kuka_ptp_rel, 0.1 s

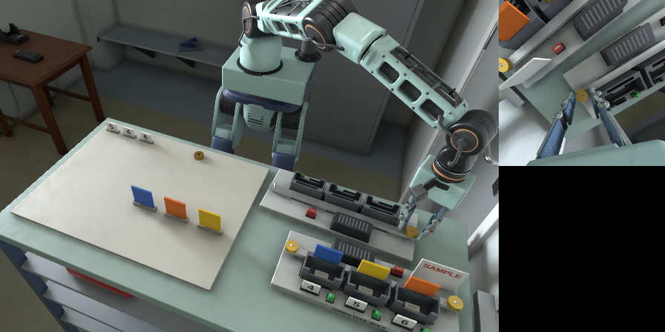R joints -37 65 34 50 -32 72 -94, 460 516 945, 0 0 -100, -39 -92 0, 34. Torso joints 406. Base. Camera 1070 285 1616, -69 -20 -70, -32 95 5

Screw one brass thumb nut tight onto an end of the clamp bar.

PTP_REL {A1 0.58, A2 0.42, A3 1.74, A4 -0.02, A5 -1.68, A6 0.43, A7 -11.72}
GRIP(34.3)
